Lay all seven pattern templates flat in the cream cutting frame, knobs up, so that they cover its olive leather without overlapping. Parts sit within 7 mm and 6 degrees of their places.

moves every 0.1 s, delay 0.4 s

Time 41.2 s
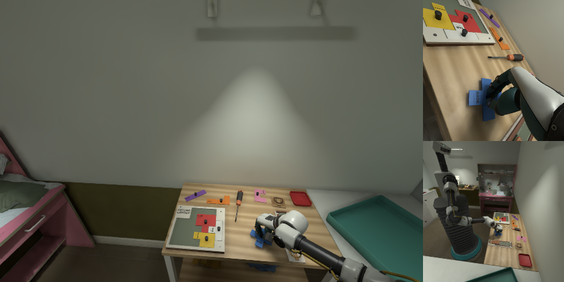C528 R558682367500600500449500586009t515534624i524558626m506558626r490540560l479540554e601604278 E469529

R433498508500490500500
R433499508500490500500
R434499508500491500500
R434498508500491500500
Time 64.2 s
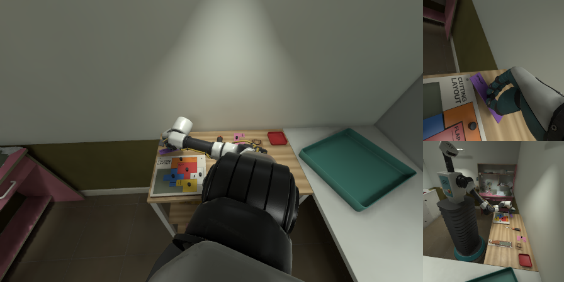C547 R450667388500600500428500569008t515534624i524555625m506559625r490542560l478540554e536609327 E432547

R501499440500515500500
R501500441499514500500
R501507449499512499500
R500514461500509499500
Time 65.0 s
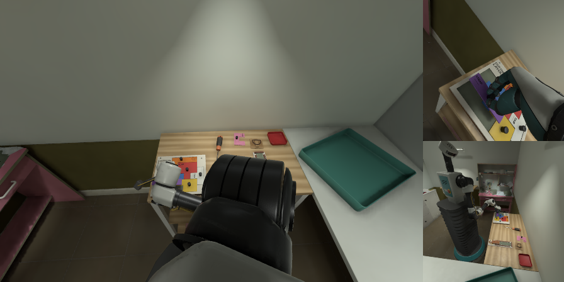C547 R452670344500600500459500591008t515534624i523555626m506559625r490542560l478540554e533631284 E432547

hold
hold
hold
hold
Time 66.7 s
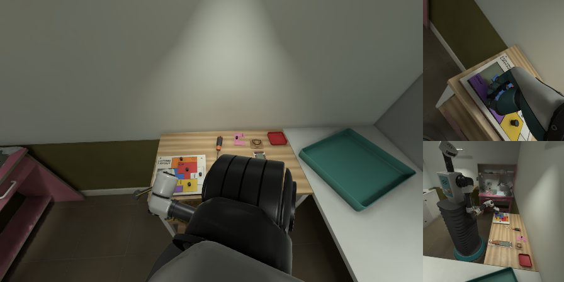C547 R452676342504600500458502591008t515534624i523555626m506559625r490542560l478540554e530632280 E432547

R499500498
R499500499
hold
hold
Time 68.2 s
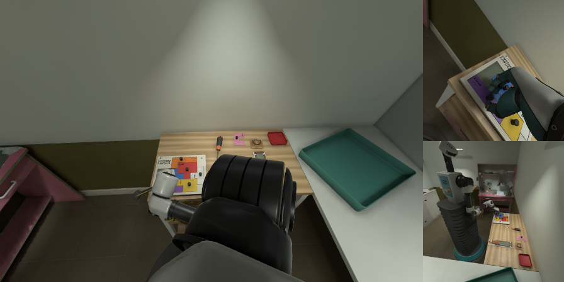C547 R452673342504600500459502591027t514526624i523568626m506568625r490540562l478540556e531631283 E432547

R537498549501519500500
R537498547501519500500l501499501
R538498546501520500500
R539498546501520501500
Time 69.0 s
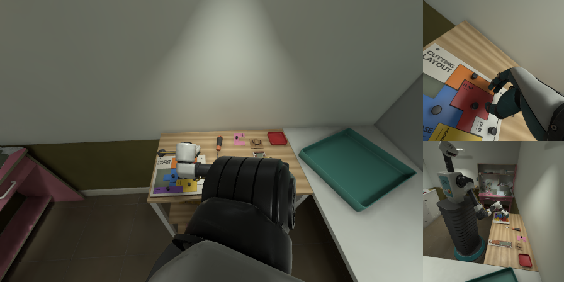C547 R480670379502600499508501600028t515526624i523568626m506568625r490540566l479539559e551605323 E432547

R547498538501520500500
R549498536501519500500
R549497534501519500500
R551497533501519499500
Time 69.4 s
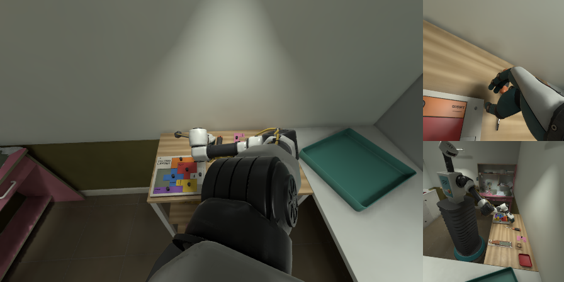C547 R501670399501600499538501593028t515526624i523568626m506568625r490540566l479539559e554587336 E432547

R550498532501519500500
R550501530501518500500
R544504526501516500500
R531509516500511499500
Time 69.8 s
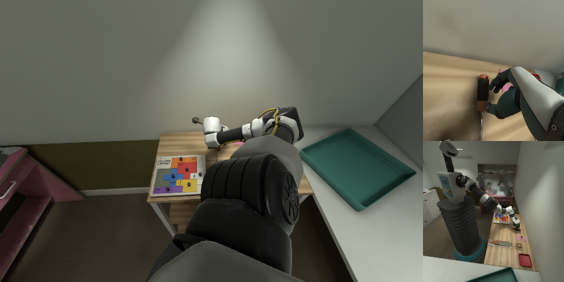C547 R519670412500600499559501581028t515526624i523568626m506568625r490540566l479539559e553580340 E432547

R515512506500506499500
R504508500
R500502498
hold
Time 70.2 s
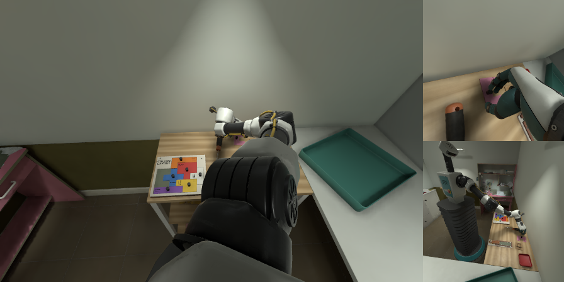C547 R538671424499600500577500564028t515526624i523568626m506568625r490540566l479539559e547589339 E432547

hold
hold
hold
R499496497
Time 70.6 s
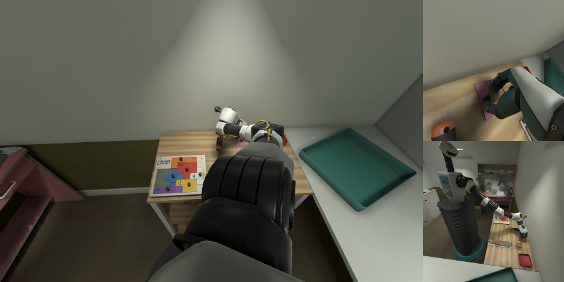C547 R541675425500600500579500562028t515526624i523568626m506568625r490540566l479539559e545593337 E432547

hold
hold
hold
R501504499t500505500i500494500m500495500
R501510499
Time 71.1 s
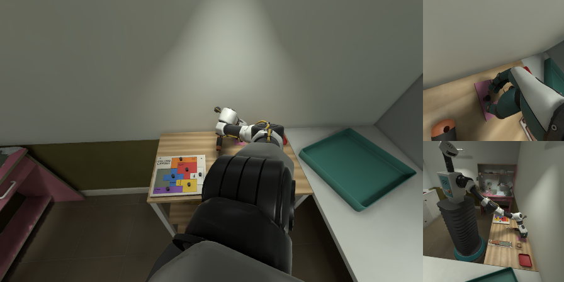C547 R541674425500600500579500562028t515526624i523568626m506568625r490540566l479539559e545592337 E432547

R500512498t500505500i500494500m500495500
R500508499t500504500i500494500m500495500
R499503498t500504500i500494500m500495500
R499500497t500504500i500494500m500494500
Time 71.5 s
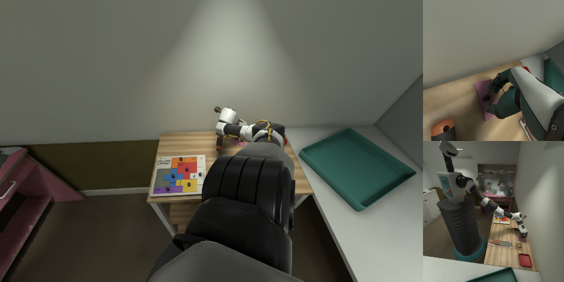C547 R541676425500600500579500562022t515528624i524565626m506566626r490540566l479539559e543595337 E432547

R500497498500500500500t500505500i500493500m500494500
Rt500502499i500497499m500499499
Rt501508497i499497498m500498498r500500499l500500499
Rt502513495i498496497m500496497r500500497l500500497
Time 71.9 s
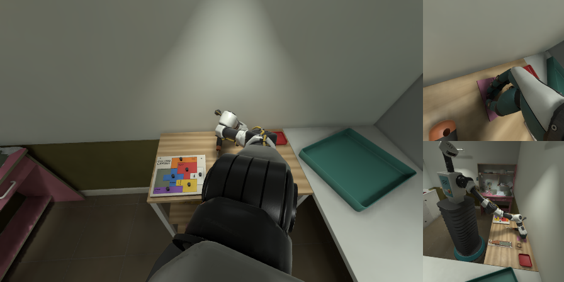C547 R541680425500600500579500562011t515533625i524558626m506560626r490540566l479539559e540598336 E432547

Rt502514495i498494497m500494497l501500497
Rt501512496r500500497
Rt501511497r500500497l501501498
Rl501501498
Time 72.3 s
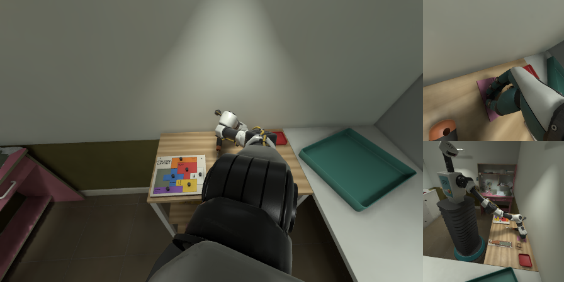C547 R541680425500600500579500562008t515534624i524556626m506558625r490540565l479539559e539598336 E432547

Rr500500497l500500498
Rl500500498
Rr500501497l500500498
hold
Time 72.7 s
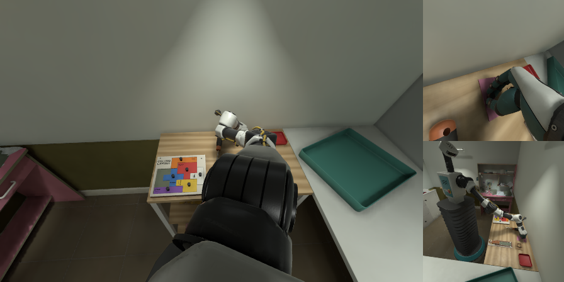C547 R541680425500600500579500562007t515535624i523556625m507558625r490540561l479540555e539598336 E432547

Rr500501498l500501498
hold
R500492498t500509497i499495498m499496498r500501499
R500484498t500507498i500496499l500501499
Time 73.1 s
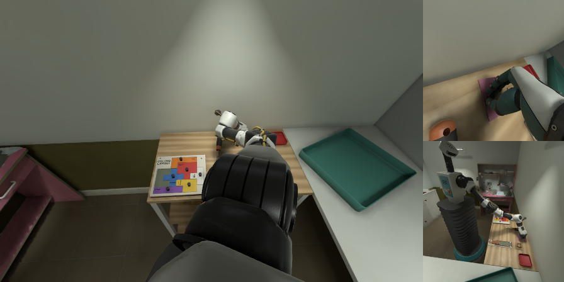C547 R541680425500600500579500562007t515535624i523556625m507558625r490541558l479540552e539598336 E432547

R494475495t500506498m500497499r500502499l500501500
R485468489501499500500i500497499
R473468480500498500500t500505499m500498499r499501501l501499501
R460478470499498500500t500504499i499498499l501499502
R449489464499497500500r500499502
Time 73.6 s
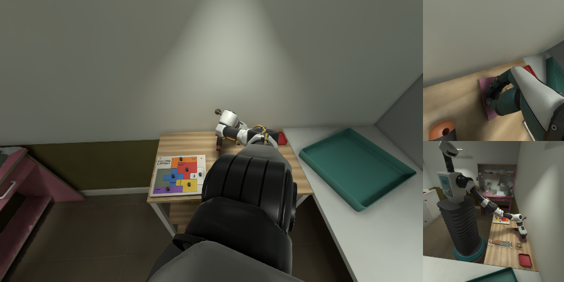C547 R541676425500600500579500562007t515534624i524556625m506558625r490541557l478542551e545593337 E432547

R444496461i499499500r500499502
R444498461500497501500l500500501
R444498462500497501500r500500501
R445498462500496500500l500499501
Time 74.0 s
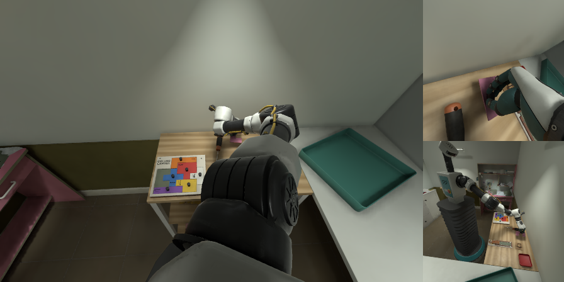C547 R529667417500600500577500564008t515534624i524556625m506558625r490543557l479541552e551578342 E432547

R444499462499497500500
R445499462499497500500t500504499m500498500r500500501
R445499462500497500500l501500501
R445500462500497500500
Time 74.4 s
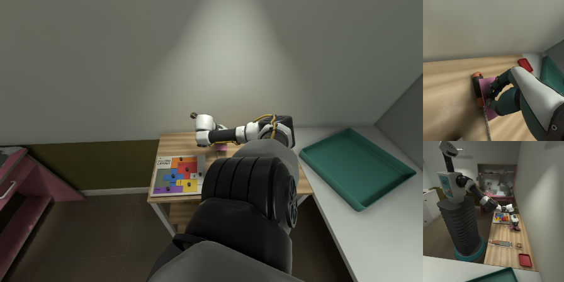C547 R506666402500600501574500567008t515534624i524557626m506558625r490542559l478541553e547595334 E432547

R445500462500497500500m500498499
R445499463500497500500
R445499463500497500500
R445499463500497500500
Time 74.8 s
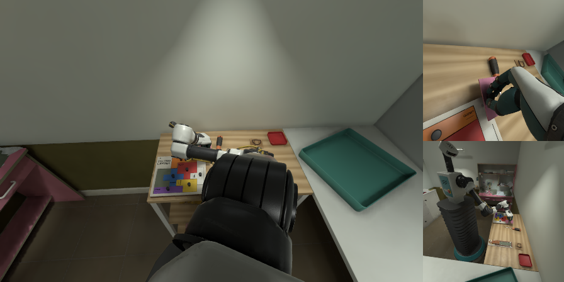C547 R484666386500600500571500570009t515534624i524557626m506559626r490542560l479540554e530617321 E432547

R446499462500496500500
R449501464
R455508468501497500500
R465514476
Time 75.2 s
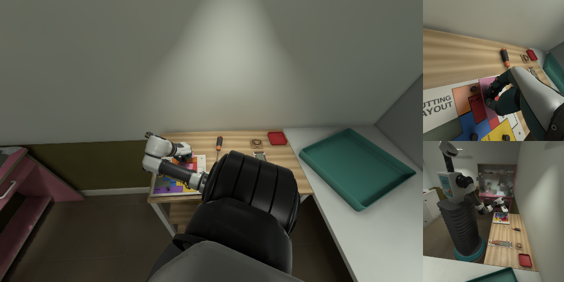C547 R462667372500600500568500573009t515534624i524557626m506559625r490542560l479540555e507627305 E432547

R481517486
R495514495500500501500
R501508499
hold
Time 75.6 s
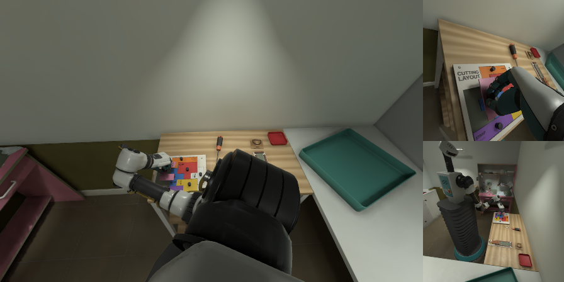C547 R442669358501600500565499576009t515534624i524557626m506559625r490542560l479540555e490628293 E432547

hold
hold
hold
hold
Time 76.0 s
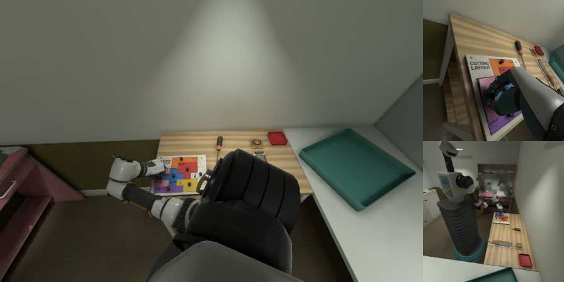C547 R439674356500600500565500576009t515534624i524557626m506559625r490542560l479540555e489628291 E432547

R501499500
R502500500
hold
hold
hold
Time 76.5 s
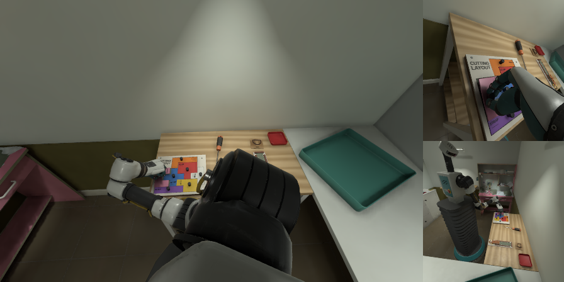C547 R439674356500600500565500576009t515534624i524557626m506559625r490542560l479540555e489628292 E432547

R499499503495500498500
R499500506490500497500
R499501505492500498500
R500502501
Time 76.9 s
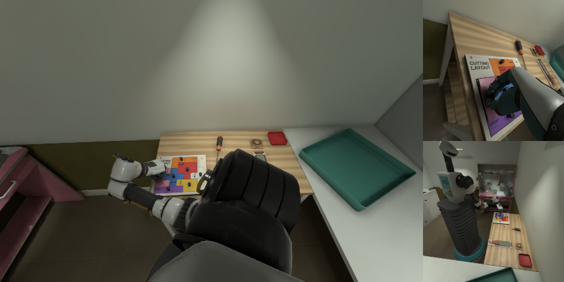C547 R439675357500600500565500576009t515534624i524557626m506559625r490542560l479540555e489628292 E432547

R500503498
R500502498500500500500
R500501498
R500501499
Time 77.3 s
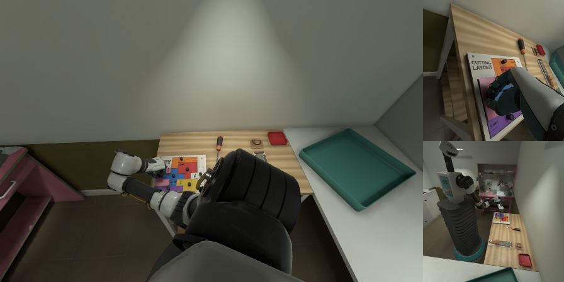C547 R439676358503600491565505576009t515534624i524557626m506559625r490542560l479540555e487626296 E432547

hold
hold
hold
Rt499502500i500499500m500499500
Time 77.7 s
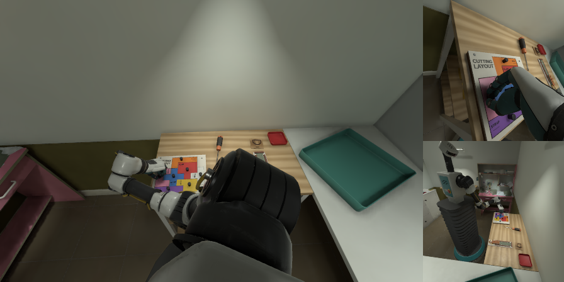C547 R439677358503600491565505576009t515534624i524556626m506559625r490542560l479540555e486626296 E432547

Rt500501500i500499500m500499500
Rt500498500i500502500m500502500
R500497499t500496500i500505500m500504500
R500491499501495500500t500489500i500514500m500511500r500499501l500500501
R500482499501490500500t500478500i500523500m500522500r500500502l500499502
R500467498501487501500t500479500i500523500m500522500r500500502l500499503
R501454499501485501500r500500502
R501444499502482501500r500500502l500500502
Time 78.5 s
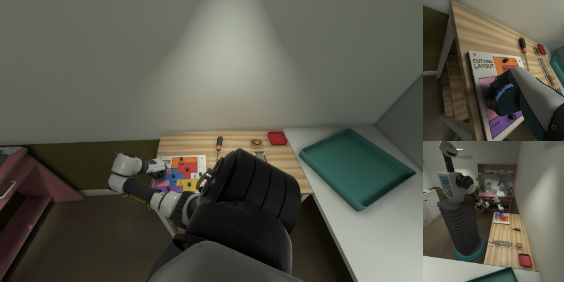C547 R439677358503600491565505576015t514531624i524560626m506562626r490542560l479540555e487626296 E432547

R501443498502477501500r500500502
R500452498503469502500l501500502
R500466498503462502500r500499501
R501482498502459502500r500499501
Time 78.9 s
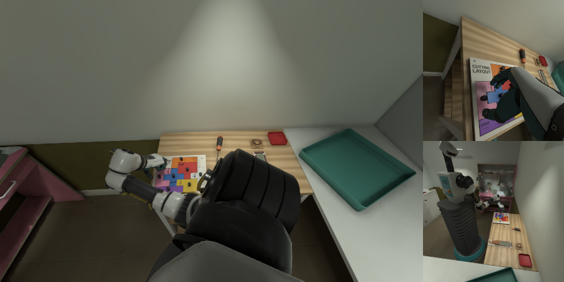C547 R439663358503600493548505587061t514509625i524585626m506585626r490541563l478539558e491627295 E432547

R501492499502462503500r500499501
R501498499501471503500
R500499499501481502500
R499499498500491501500
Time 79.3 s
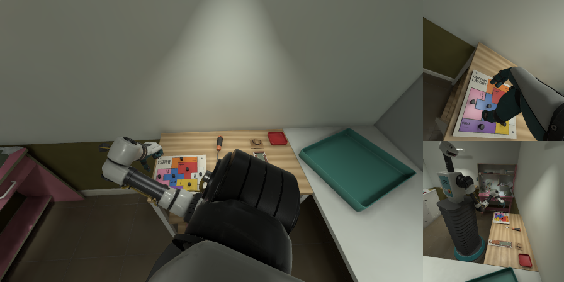C547 R439645358503600498505502600063t514508624i524586626m506586626r490541565l479539560e502629298 E432547

hold
hold
hold
hold
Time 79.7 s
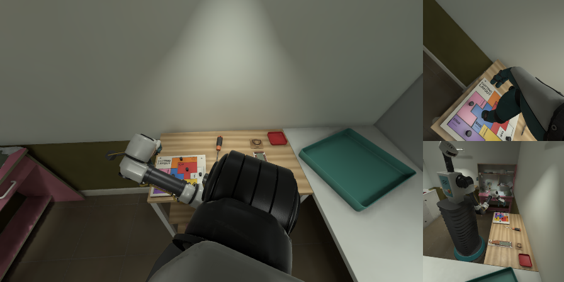C547 R439645358500600500467500595063t514508624i524586626m506586626r490540566l479539560e512629302 E432547

hold
hold
hold
hold
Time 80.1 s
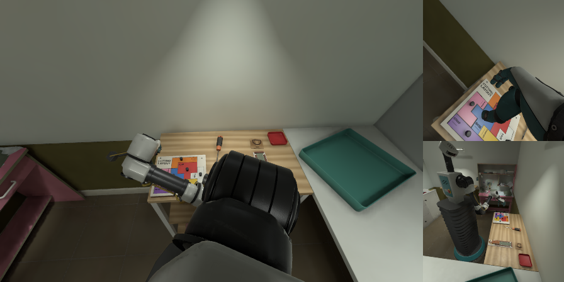C547 R439645358500600500467500594063t514508624i524586626m506586626r490540566l479539560e513629302 E432547

hold
hold
hold
hold
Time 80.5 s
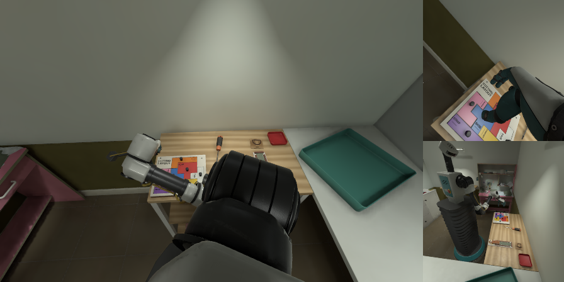C547 R439645358500600500467500594063t514508624i524586626m506586626r490540566l479539560e513629302 E432547

hold
hold
hold
hold
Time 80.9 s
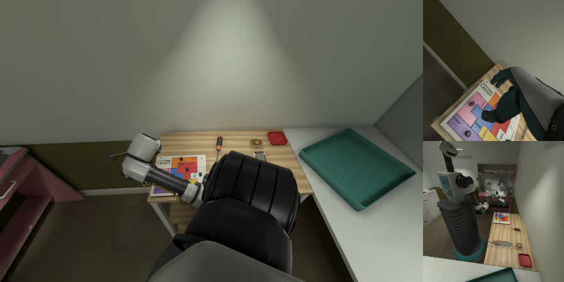C547 R439645358500600500467500594063t514508624i524586626m506586626r490540566l479539560e513629302 E432547

done
